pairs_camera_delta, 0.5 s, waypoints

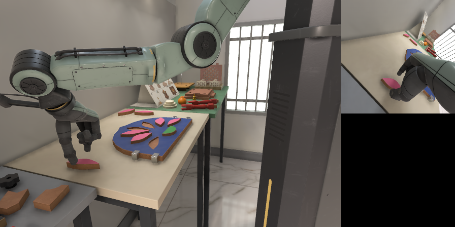R -255 109 561, 3 96 28, 12 -28 95, 31, tips 19 21 149, 20 91 150, 8 52 89, -13 48 79. Base. Camera 302, -4 -96 -28

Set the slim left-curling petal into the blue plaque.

position x=+1 y=+19 z=+6 rotation rx=+0.0 ry=+0.5 rz=+0.1 grip=-10 thumb thumb_x=+0 thumb_y=+7 thumb_z=+0 index index_x=+0 index_y=-7 index_z=+0 middle middle_x=+0 middle_y=+0 middle_z=+0 ring ring_x=+0 ring_y=+0 ring_z=+0 | base forward=+0 left=+0 turn_left=+0.0
